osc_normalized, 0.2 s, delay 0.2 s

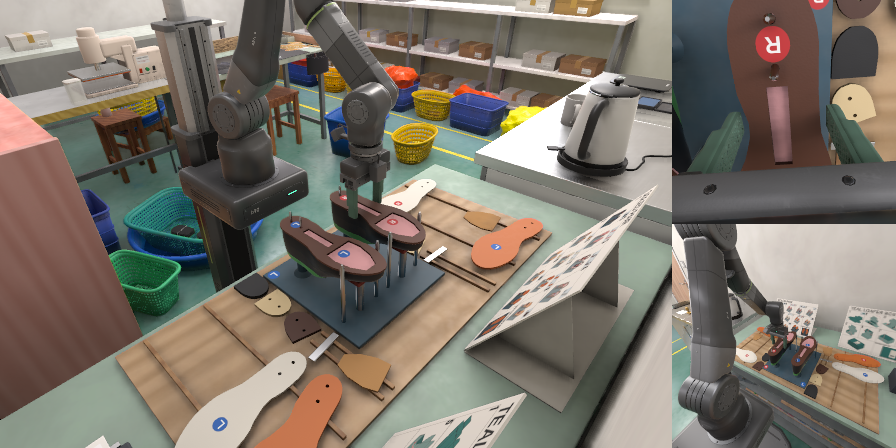R 469 31 153, 0 0 -100, 0 100 0, 71. Base. Camera 997 -575 650, -59 58 -56, 71 70 -3

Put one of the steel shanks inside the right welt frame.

[0.033, 0.025, 0.102, -0.001, 0.002, -0.109, -0.28, 0.000, 0.000, 0.000]
